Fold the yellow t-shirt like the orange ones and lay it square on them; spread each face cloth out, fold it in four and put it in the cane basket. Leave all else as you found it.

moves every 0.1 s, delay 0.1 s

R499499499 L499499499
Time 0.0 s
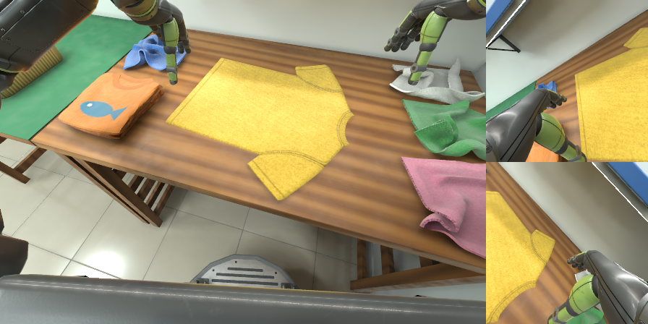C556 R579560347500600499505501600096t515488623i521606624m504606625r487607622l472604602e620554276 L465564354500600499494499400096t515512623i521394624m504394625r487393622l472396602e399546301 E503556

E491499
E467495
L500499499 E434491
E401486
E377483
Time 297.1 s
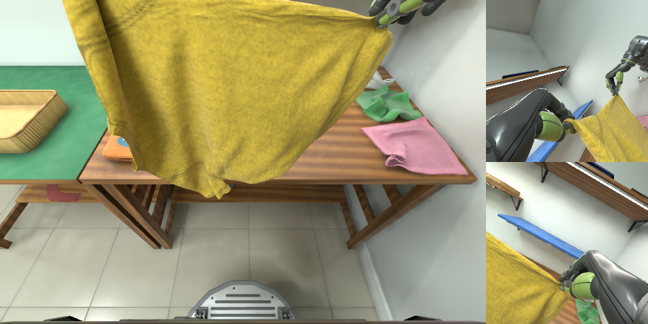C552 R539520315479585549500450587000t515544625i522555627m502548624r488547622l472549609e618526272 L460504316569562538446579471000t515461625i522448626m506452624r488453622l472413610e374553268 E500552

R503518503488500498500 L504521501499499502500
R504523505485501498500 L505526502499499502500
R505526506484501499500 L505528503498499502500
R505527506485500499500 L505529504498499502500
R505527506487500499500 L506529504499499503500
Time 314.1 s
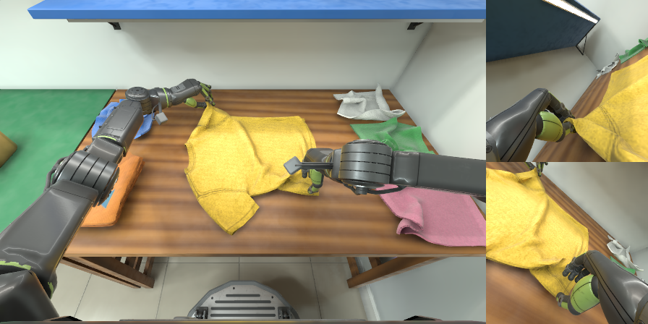C552 R542614320500600496500504600032t515523624i521571626m504570625r487572621l473573609e617564279 L471612398557575534436567462000t515460625i522448626m506452624r488453622l472413610e425584302 E500552

hold
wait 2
R500502499
R500506499
R500508499
R500507499
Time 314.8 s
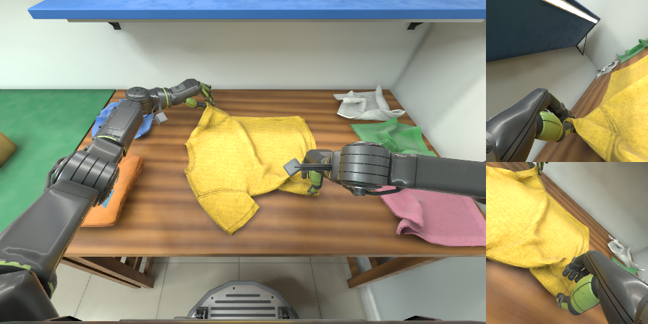C552 R542616320500600496500504600033t515523624i521571626m504571625r487572621l473573609e617565279 L471612398557575534436567462000t515460625i522448626m506452624r488453622l472413610e425584302 E500552

R500506499
R500507499
R499505499
R499503499
R500503499
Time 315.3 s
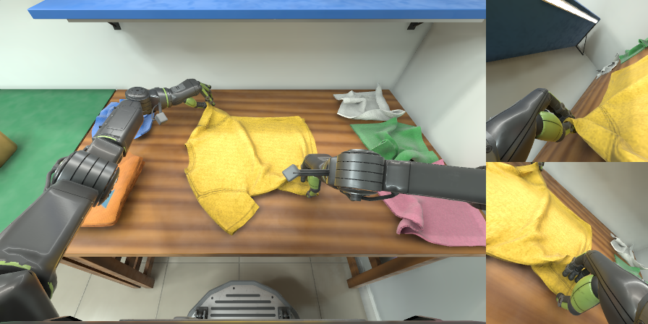C552 R542619320500600496500504600032t515523624i521570626m504570625r487572621l473573609e617567278 L471612399557575534436567462000t515460625i522448626m506452624r488453622l472413610e425584302 E500552

hold
Rm500501501
R500502498i501502500
hold
Rm500502501
Ri500502500
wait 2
R499501499t500504501i500498501m500496501r500495500l500495500 L500499499
R499501500i500497501
R500502500t500504500i500496500m500495500r500495500l500495500
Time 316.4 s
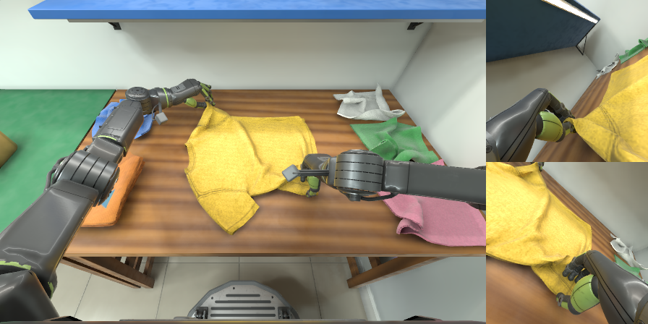C552 R542619320500600497500503600029t515524624i521569625m504568625r487569621l473571609e617567278 L471612399557575534436567462000t515460625i522448626m506452624r488453622l472413610e425584302 E500552

R500502500t500506500i500495500m500494500r500495500l500495500
R500502500t500506500i500495500m500495500r500495500l500495500
R500502500i500496500m500495500r500495500l500495500
R500502500t500505500i500495500m500495500r500495500l500494500
R499502500t500506500i500495500m500495500r500495500l500495500
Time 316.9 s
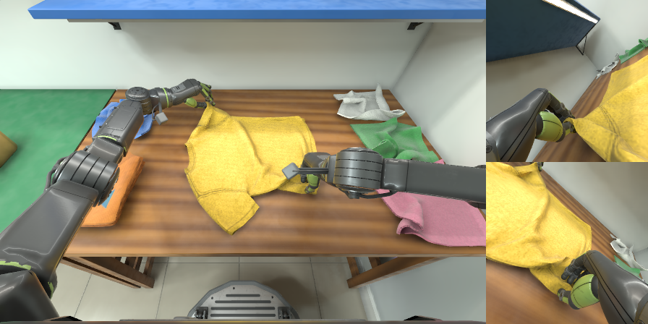C552 R542619321500600497500503600015t515531625i521562625m504561625r487561621l472563609e617567279 L471612399557575534436567462000t515460625i522448626m506452624r488453622l472413610e425584302 E500552

R499502501i500495500m500495500r500495500l500494500
Rt500506499i500495500m500495500r500495500l500494500
R500502499t500506499i500496500m500495500r500495500l500494500
Rt500506499i500495500m500495500r500495500l500494500
Rt500505500i500495500m500495500r500495500l500494500
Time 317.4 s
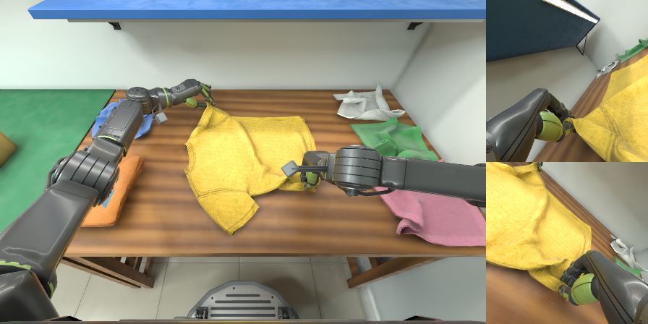C552 R542619323500600497500503600001t515538625i521555625m504553625r487554622l472554610e617567279 L471612398557575534436567462000t515460625i522448626m506452624r488453622l472413610e425584302 E500552

Rt500506500i500494500m500495500r500495500
Rt500502499i500493498m500494499r500496500
Rt500512496m500496498
Rt502529488i499486494m501492496
R500502498t505544478i498480490m501490494
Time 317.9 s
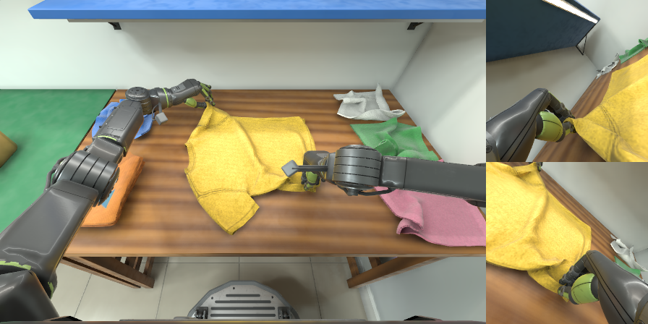C552 R542619323500600497500503600000t515536626i521550625m503549625r487548622l472549610e617567279 L471612399557575534436567462000t515460625i522448626m506452624r488453622l472413610e425584302 E500552

Rt506548473i497477488m502488493
Rt506547474
Rm503490495
hold
Ri497474487
R500499499500500500500
R502497498500500502500
R504494497499500503500
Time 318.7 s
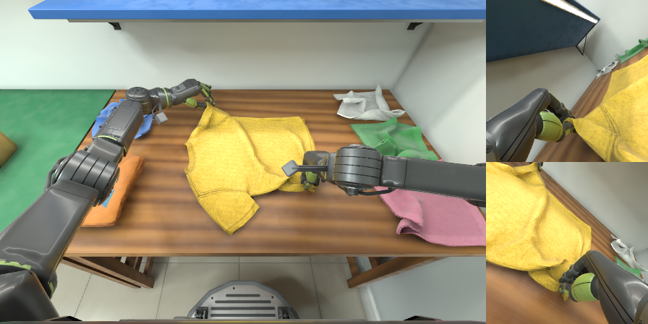C552 R542619322500600496500504600000t515540625i522553626m502547625r487547622l472549610e617567279 L471612399557575534436567462000t515460625i522448626m506452624r488453622l472413610e425584302 E500552

R507490496499499504500
R508488495500499505500
R509491494500500505500
R509494494500500504500
R510497493499500503500
